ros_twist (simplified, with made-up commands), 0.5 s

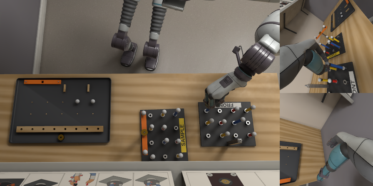R 734 -474 316, 0 0 -100, 98 -20 0, 119, tips 21 -14 152, 30 130 154, 6 130 155. L 545 459 142, 37 16 -92, -64 75 -12, 2, tips 19 -42 153, 24 -74 155, 9 -56 78. Camera 854 236 1154, -26 -7 -96, -29 96 0

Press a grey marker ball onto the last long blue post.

right_twist: {linear: {x: 0.000, y: 0.000, z: 0.000}, angular: {x: 0.00, y: 0.00, z: 0.00}}
right_gripper: {position: 0.119}
right_thumb: {thumb_x: 0.000, thumb_y: 0.000, thumb_z: 0.000}
right_index: {index_x: 0.000, index_y: 0.000, index_z: 0.000}
right_middle: {middle_x: 0.000, middle_y: 0.000, middle_z: 0.000}
left_twist: {linear: {x: 0.000, y: 0.001, z: -0.007}, angular: {x: 0.00, y: 0.00, z: 0.00}}
left_gripper: {position: 0.000}
left_thumb: {thumb_x: 0.000, thumb_y: 0.000, thumb_z: 0.000}
left_index: {index_x: 0.000, index_y: 0.000, index_z: 0.000}
left_middle: {middle_x: 0.000, middle_y: 0.000, middle_z: 0.000}
